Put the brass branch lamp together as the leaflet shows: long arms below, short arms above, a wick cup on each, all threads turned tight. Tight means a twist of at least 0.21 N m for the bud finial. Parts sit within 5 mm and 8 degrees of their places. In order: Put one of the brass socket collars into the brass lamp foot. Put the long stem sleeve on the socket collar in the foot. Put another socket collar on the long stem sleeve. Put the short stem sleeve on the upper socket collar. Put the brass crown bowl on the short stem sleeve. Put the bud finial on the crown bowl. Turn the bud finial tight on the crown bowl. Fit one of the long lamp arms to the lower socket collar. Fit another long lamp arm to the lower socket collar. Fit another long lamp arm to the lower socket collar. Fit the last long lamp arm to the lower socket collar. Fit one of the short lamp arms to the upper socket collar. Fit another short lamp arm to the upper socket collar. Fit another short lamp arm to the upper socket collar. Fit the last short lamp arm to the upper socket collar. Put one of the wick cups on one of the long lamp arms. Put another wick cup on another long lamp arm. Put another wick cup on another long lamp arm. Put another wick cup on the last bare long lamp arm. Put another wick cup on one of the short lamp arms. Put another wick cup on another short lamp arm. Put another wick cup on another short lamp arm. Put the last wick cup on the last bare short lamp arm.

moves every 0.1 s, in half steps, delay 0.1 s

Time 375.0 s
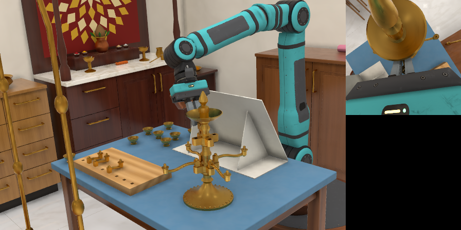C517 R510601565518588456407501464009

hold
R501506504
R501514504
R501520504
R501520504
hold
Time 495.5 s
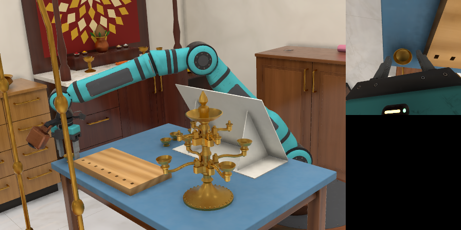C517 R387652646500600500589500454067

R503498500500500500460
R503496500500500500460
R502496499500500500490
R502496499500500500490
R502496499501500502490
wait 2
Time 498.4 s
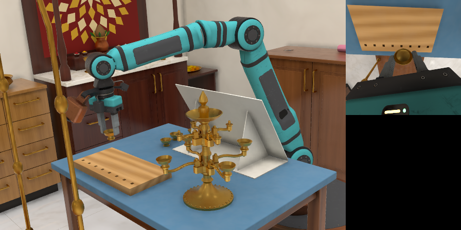C517 R439614599503600502584499445047

R612450406502504499500
R612450406500504500500
R613452405500504500500
R613452405499504498500
R612454403500504497500
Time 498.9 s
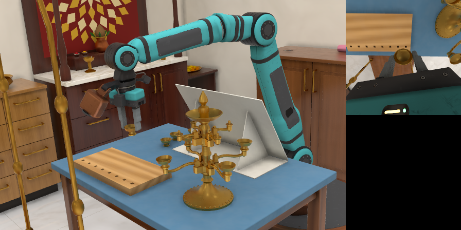C517 R459605581503600503582499443047

R610454404500504497500
R609454403499506498500
R608454401499506498500
R605456404499506498500
R593462411499506498500
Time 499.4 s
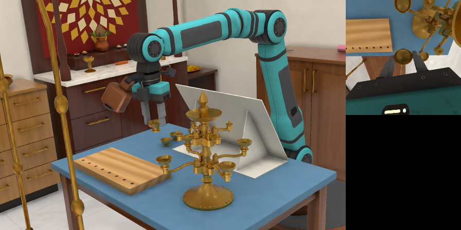C517 R478598564504600503581499441047

R579468423
R560476441499504498500
R542484460
R523488478
hold
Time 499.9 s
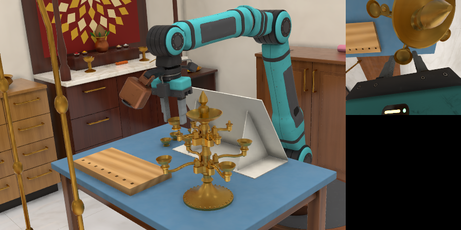C517 R494592547505600503579498438047

R506496498
hold
hold
hold
hold
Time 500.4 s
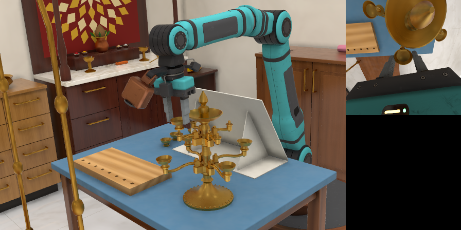C517 R496591546505600502578497438047

hold
R501496504
R500496506
R501496507
hold
R501496504
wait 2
R500504503
R500510503
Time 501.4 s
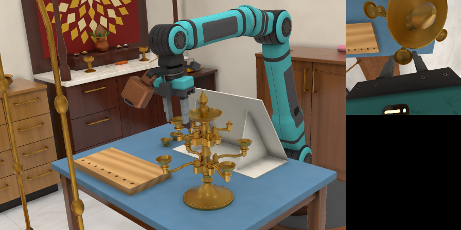C517 R495591546505600502578497438047

R500516503
R501518502
R501516502
R503514503
R503508503
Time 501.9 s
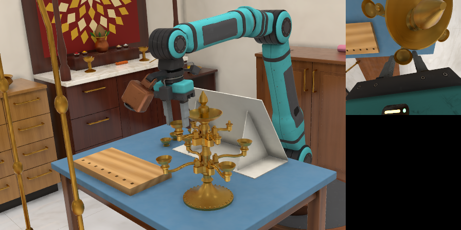C517 R495594546505600502578497438047

hold
hold
R501500502500500500510
hold
hold
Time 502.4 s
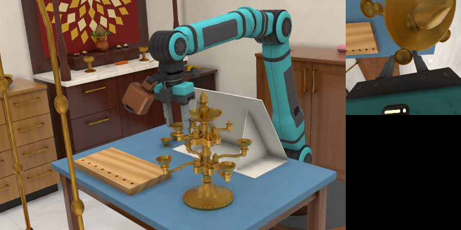C517 R495596546505600502578497438057

hold
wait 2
R500472503
R495450504498502501500
R480438514495506504500
R462446532495510507509
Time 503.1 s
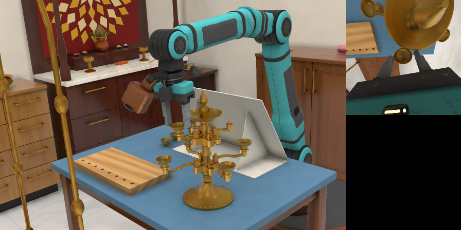C517 R495593546505600502578498438057

R446468566494510508500
R440490603492510506500
R443504631492508506500
R449510648494506505500
R453514652494504505500
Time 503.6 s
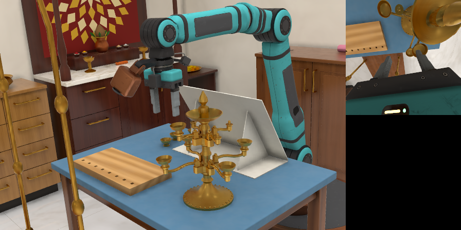C517 R486588559501600498575498433066

R456518655
R457520657
R460520657497500503500
R461518658497500503500
R464520659497500503500
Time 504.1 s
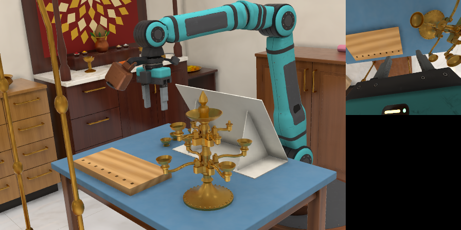C517 R478592587499600495573497432066

R464520659
R465522657498500501500
R468524658498500501500
R473526657497500503500
R478532657
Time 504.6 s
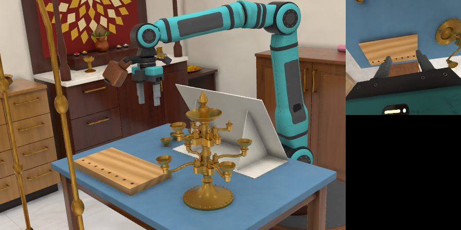C517 R471596617499600492573496432066

R484538658497500503500
R491544657498500504500
R498550653498500504500
R509556650498500504500
R516564646497500505500
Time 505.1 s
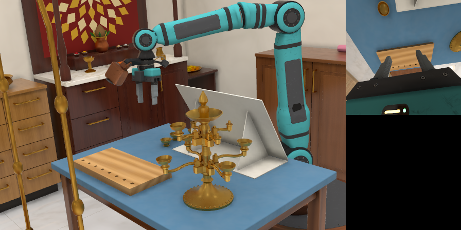C517 R468603646497599490573495432066

R529572640498500507500
R540580634498500507500
R551586622498500507500
R561592613496500508500
R572598601498500510500
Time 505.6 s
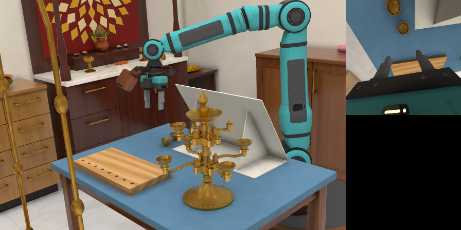C517 R473617672493599487574496432066

R580600589498502510500
R581592571499502508500
R575582555499500508500
R559562536500500506500
R543544524
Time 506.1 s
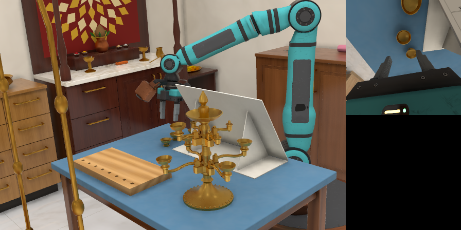C517 R486635689487598485573499432066

R524524513
R514510507
hold
hold
hold
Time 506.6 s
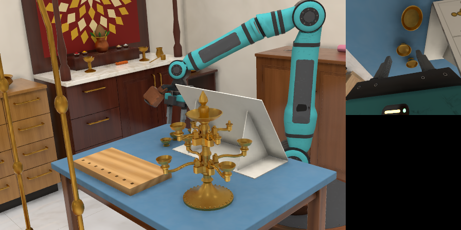C517 R492641692486598485574500432066

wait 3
R502498499
R503498497
hold
R503498497
hold
hold
R499520496
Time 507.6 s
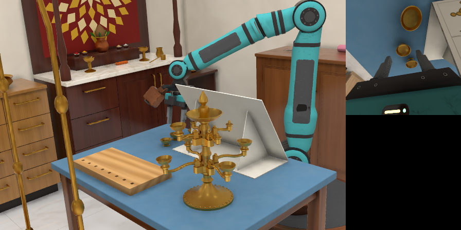C517 R492641692486598485573500432066

R496540493
R494556490
R494556490
R496544493
R498530494
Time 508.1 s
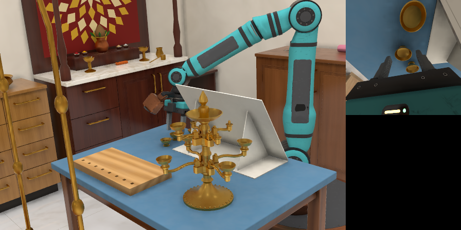C517 R491649690486598485574500432066

R499518496
hold
hold
hold
R503496500500500500460
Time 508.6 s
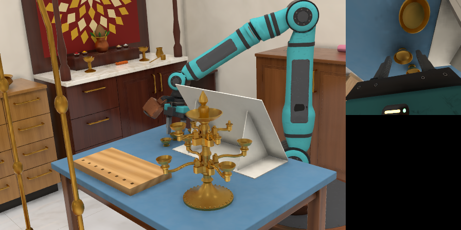C517 R490653690486598485573500432066

R503496500500500500460
R503496500500500500460
R502498499500500500490
R502498499500500500490
R502498499501500502490
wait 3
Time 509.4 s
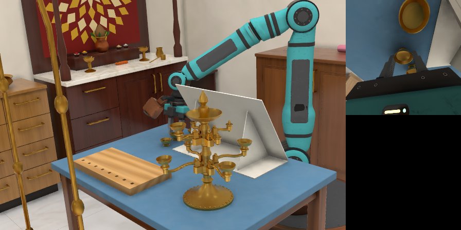C517 R490653690486598485573500432046

hold
hold
R499472498
R492448494
R476426484499498498500
R457420471
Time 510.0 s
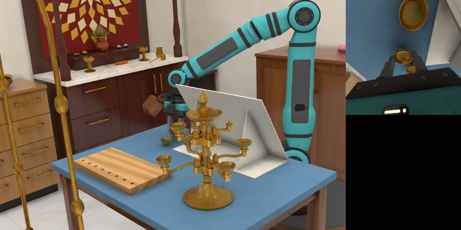C517 R490650689486598485573501432046

R435414458497496497500
R421408444
R419400429496496498500
R428398417496496498500
R444398403494494500500
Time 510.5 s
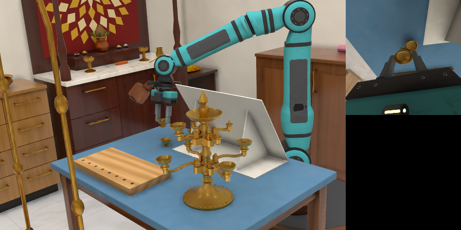C517 R478634682488598484575499434046

R465400391
R487406380496496501500
R509414372
R531424369496498501500
R548434368
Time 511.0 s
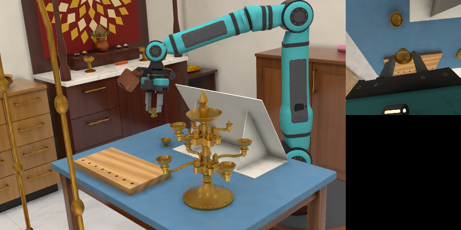C517 R472615659488598482577497436046

R564442368496498501500
R575450369496500501500
R585458374496500501500
R591462376496500501500
R595468380494500502500
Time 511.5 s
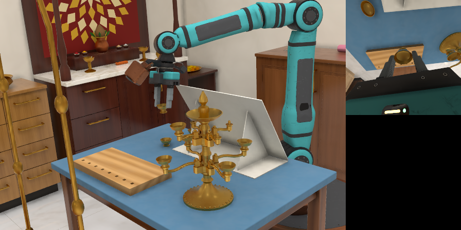C517 R483605634488597480577497436046

R598470381
R602474382
R602476382496500501500
R602478382
R601478384496500501500
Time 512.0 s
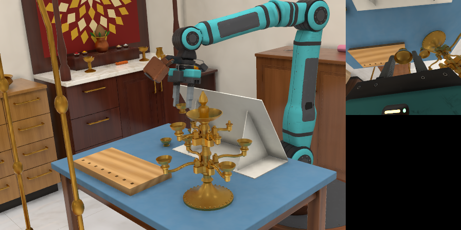C517 R501600612486597479577497436046

R601476381
R598476381497500503500
R596478378
R593478377500500503500
R589480376503500503500
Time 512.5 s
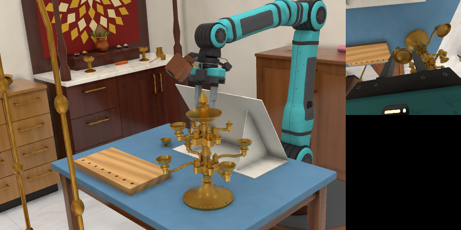C517 R519595589485596478577497436046

R583480375503498503500
R569482384504498505500
R555486398505496503500
R536488422505498503500
R522494445504498502500
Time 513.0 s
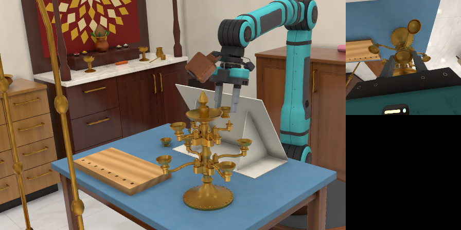C517 R532592567482596481577502437046

R511494470
R507496486501498502500
hold
hold
R501498502
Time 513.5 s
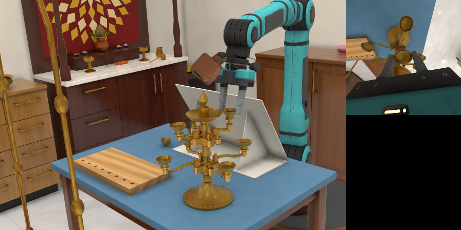C517 R534592561482597482578503438046

hold
hold
hold
hold
R500496506
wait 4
R500504503
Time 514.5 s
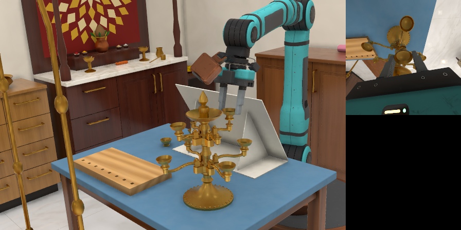C517 R534592561481597482578504438046

R500510503499500498500
R500516503
R500518503
R500516503
R500514503
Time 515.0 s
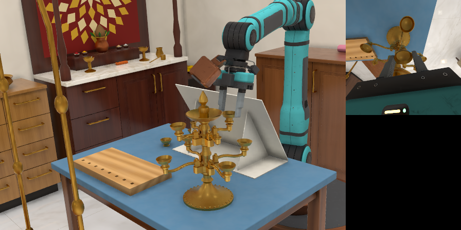C517 R534594561482597482578503438046

hold
hold
hold
R501500502500500500510
hold
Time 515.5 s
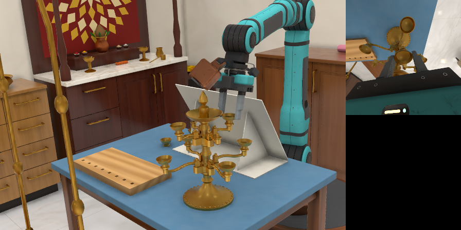C517 R534596561482597482578502438046

hold
hold
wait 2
R507472512
R512450524498500501510
R521436553
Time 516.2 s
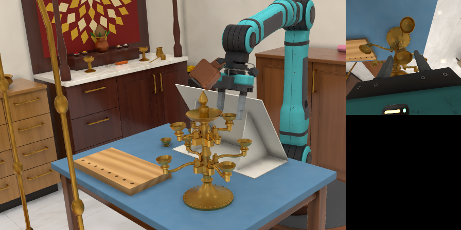C517 R534595562482597482578502438056

R525438586500502503500
R526450617498502504500
R522460641
R515472655495502504500
R505482661495504504500
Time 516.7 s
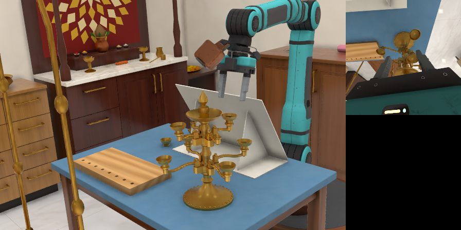C517 R538585580480596481578503437066

R498490662495504504500
R490496662495504504500
R485504662497504505500
R482508662497504505500
R480510653497504505500
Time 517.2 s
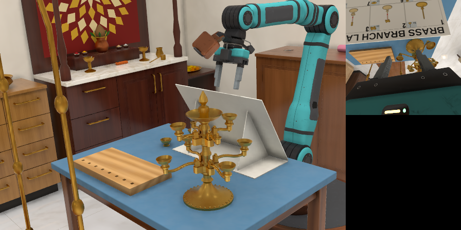C517 R537584610478595477576502435066

R478512644495502504500
R476514636495502504500
R475516628
R474518624498504504500
R473524623498504504500
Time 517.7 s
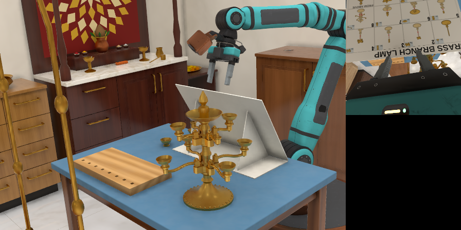C517 R533586637475593474575502434066

R470526622498504504500
R468534624497502503500
R467542625497502503500
R465552626497502503500
R465566629
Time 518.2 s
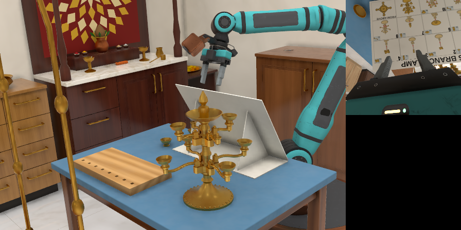C517 R527592660473592472574501433066

R462580629498502501500
R462592626498502501500
R462604619
R462616610
R465626601500502500500
